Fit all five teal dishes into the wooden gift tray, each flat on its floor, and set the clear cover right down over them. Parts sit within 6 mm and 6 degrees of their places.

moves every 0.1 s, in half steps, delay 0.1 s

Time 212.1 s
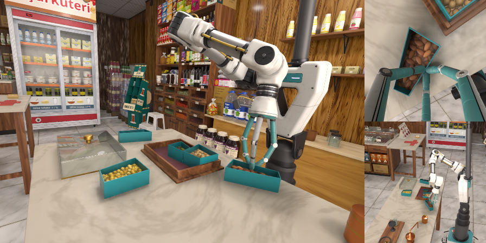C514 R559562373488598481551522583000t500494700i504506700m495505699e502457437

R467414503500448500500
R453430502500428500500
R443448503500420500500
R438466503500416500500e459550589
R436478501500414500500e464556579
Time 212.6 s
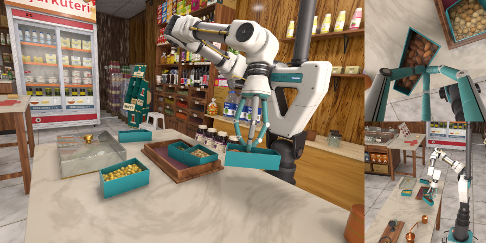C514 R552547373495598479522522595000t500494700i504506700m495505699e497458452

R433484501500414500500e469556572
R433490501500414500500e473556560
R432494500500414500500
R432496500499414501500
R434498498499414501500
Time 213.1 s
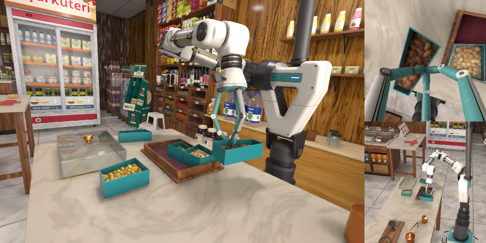C514 R540544374508598480466521591000t500494700i504506700m495505699e491468465

R434498498499414501500
R434498498501414501500
R434498498500414503500
R434498498500414503500
R436498499499414501500e498520486
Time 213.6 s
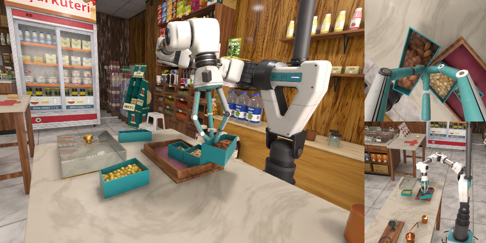C514 R526544374517598488421521557000t500494700i504506700m495505699e489477468

R435496497500414500500
R436496499500414500500
R436498499500414500500
R436498499499414501500
R436500499499414501500
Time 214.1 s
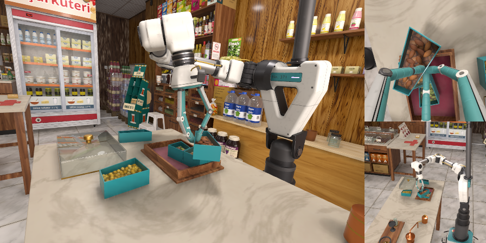C514 R513544375521598499402521503000t500494700i504506700m495505699e488480463

R436502499500416503500
R432508500500428503500
R435512500501442501500
R452510501500464500500
R473506500500480500500
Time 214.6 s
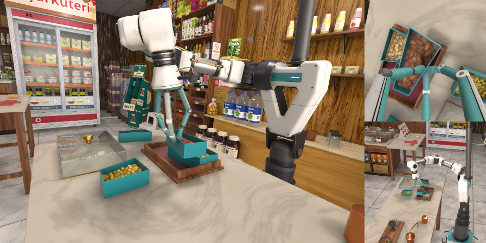C514 R499545375518598510414520453000t500494700i504506700m495505699e489482457

hold
hold
hold
hold
R504500499
R506504497503498500500
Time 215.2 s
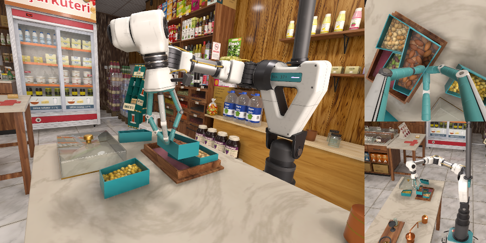C514 R495547376517598511419520445000t500494700i503506700m495505699e489483456

R506510497
R504516499
R503518500500498500500
R504518502
R504514502
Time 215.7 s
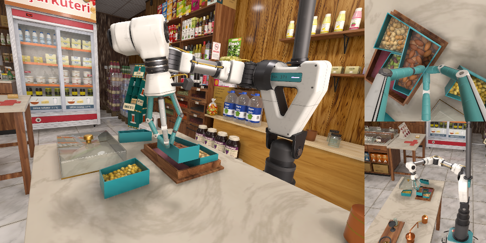C514 R496549375517598512419521445000t500494700i503506700m495505699e489484455

R506512503e498504504
R504512504e498502507
R505512506
R504512504
R504512502
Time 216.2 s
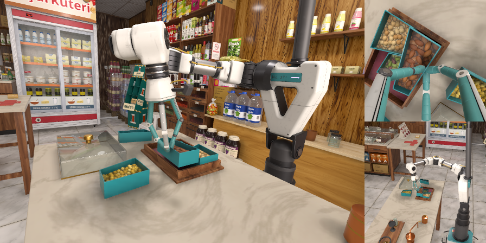C514 R496553376517598512420521444000t500494700i503506700m495505699e489485457

R503512500
R503514500
R504518499
R504520499
R506520497
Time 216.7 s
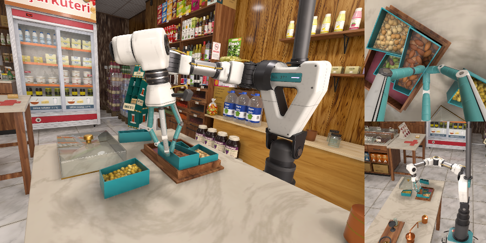C514 R496557376517598512420521444000t500494700i503506700m495505699e489486457

R506518497
R504514499
R504508499
hold
hold
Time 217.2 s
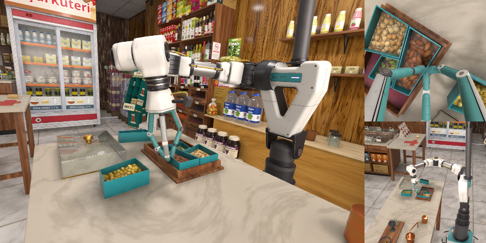C514 R496560376517598512420521444000t500494700i503506700m495505699e488488457

R503500500t500513495i486489493m513490494
Rt500504498i495496498m505497498
Rt500499500i501500500m499500500
Rt500499500i501501500m499501500
Rt500498500i502501500m498501500
Rt500498500i502501500m498501500
Rt500494500i506502500m495502500
Rt500487500i511504500m490504500
Rt500485500m491503500
Rt500493500i506502500
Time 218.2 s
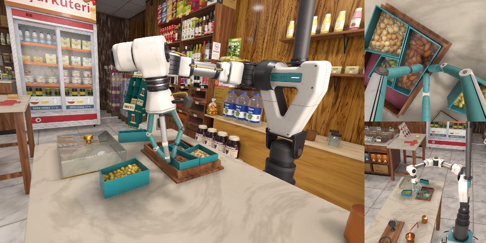C514 R496560376517598512420521444016t500486699i511509700m489509699e488488457

Rt500500501i502500500m498500500
Rt500503500
R501494499
R501482499
R503466497
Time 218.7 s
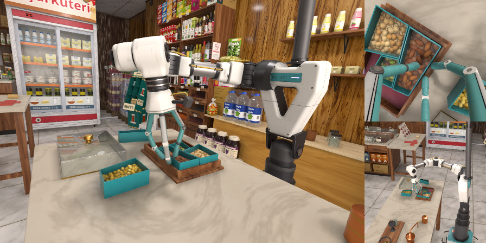C514 R496560376517598512420521444027t500480700i517510700m483510699e488488457

R504454499
R504452499
R503464500
hold
hold
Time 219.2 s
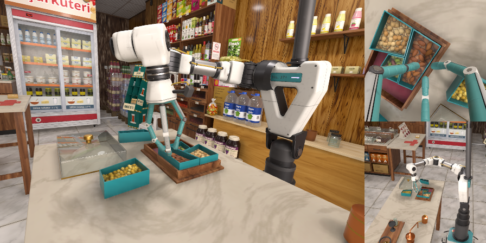C514 R496554376517598512420521444027t500480699i517510700m483510699e489485457

hold
hold
R488490522500506500500t500497500i503501499m498501500
R470484547499516501500t500492500i508504499m493504500
R448480580498540504500t500487500i512506500m488507500
R436484599497562508500t500484500i514508500m485508500
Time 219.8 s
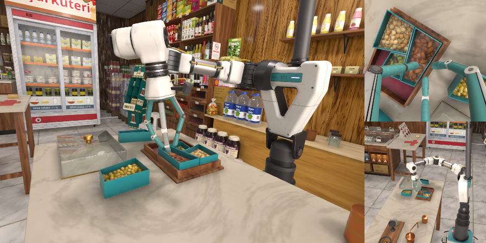C514 R495552377517598512419521445030t500478699i518511699m482511700e488485459

R429490612497582511500t500487500i512507500m488507500e497496641
R427494613497590511500e504496640
R426496614500596511500e512496638
R427498613500596511500e517500625
R427498613502596511500e522502616
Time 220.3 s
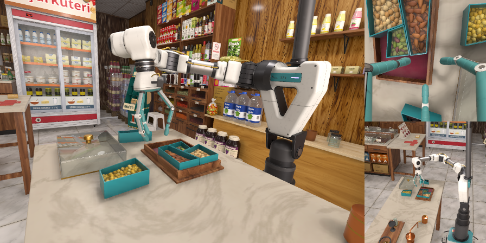C514 R480550399514599501401514494069t500459699i536521699m465520700e488483485

R427496610504596513500e525498604
R427496610505596512500
R427498610508596512500
R429502606508594509500
R430506602508586509500
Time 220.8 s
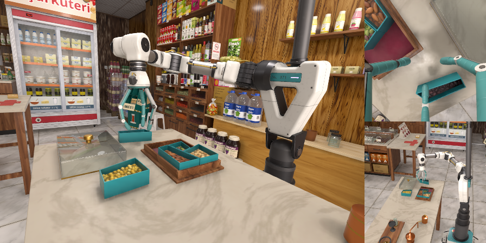C514 R464550421505600497418506557069t500459699i536521699m465521700e493483506

R441516587508568506500
R455524569507544505500
R473522544504524502500
hold
hold
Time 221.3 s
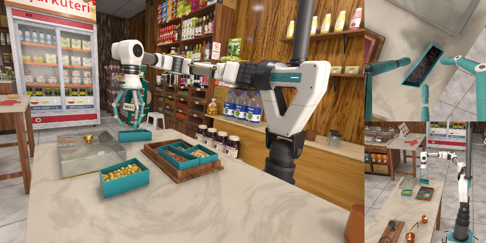C514 R453553438501600500450500587069t500459699i536521699m465521700e496485515

hold
hold
R503510497
R503524497
R501534499
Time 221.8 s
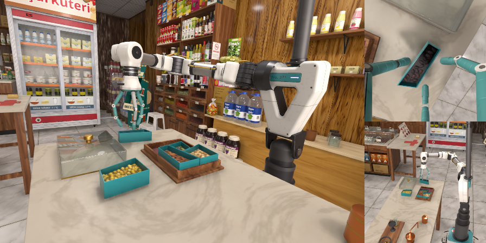C514 R452554439501600500451500587069t500459699i536521699m465521700e496485516

R501536499500500503500
R501530499
R501524499
R503516497
hold
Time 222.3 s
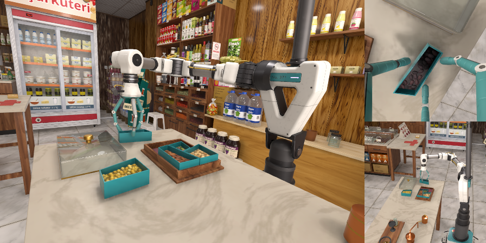C514 R452561439500600500451500587069t500459699i536521699m465521700e496488516

hold
hold
R503496500
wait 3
R503494500
hold
hold
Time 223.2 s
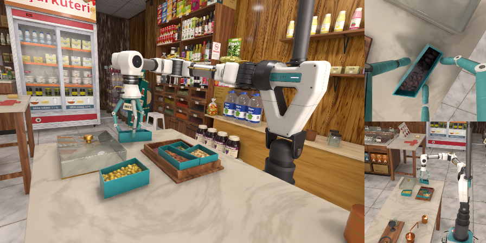C514 R452562439500600500451500587069t500459699i536521699m465521700e496488516

hold
hold
Rt500506500i495497500m505497500
Rt500511500i491494500m510494500
Rt500512500i490494500m510494500
Rt500501500i499499500m501499500
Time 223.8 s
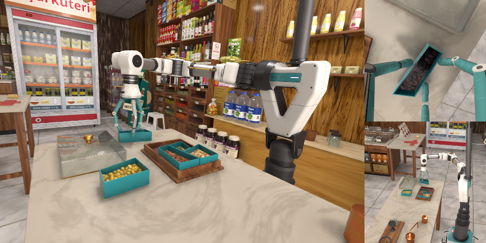C514 R452562439500600500451500587054t500467700i530517699m471517700e496488516

Rt500505499i495497499m505496499
Rt500511497i488492497m512492496
Rt500516496i482489495m519488494
Rt500516496i486490496m515489495
R504480499t500519495i489489496m511488496
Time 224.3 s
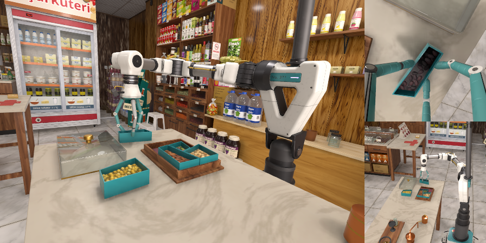C514 R452562439500600500451500587041t500469699i520515698m481515697e496488516

R509448498t500518496i493488497m507488497e500480497
R523418493500514500500i493487497m507487497e503470500
R547404484500536500500m506486497e504468502
R575414475500560500500i494486497m506485497e504472502
R593438469500574500500e505480506
